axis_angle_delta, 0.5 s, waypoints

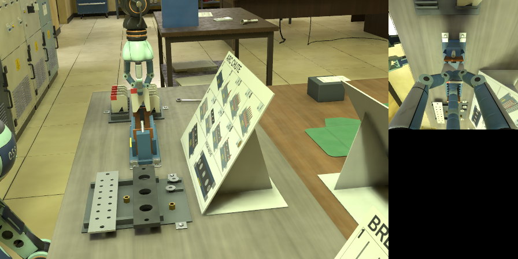R 453 67 148, -2 -4 -100, 86 -51 0, 0, tips 0 -7 145, 5 2 145, -10 6 146. Base. Camera 448 -1238 530, 12 92 -37, 99 -14 -3

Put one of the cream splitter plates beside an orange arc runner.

position: 0.1 0.1 -3.6; rotation: -0.58 0.33 -0.75 0.7; gripper: 1.3; thumb: 0.0 1.7 -1.0; index: -2.1 -1.2 -1.7; middle: 2.4 -1.4 -1.8
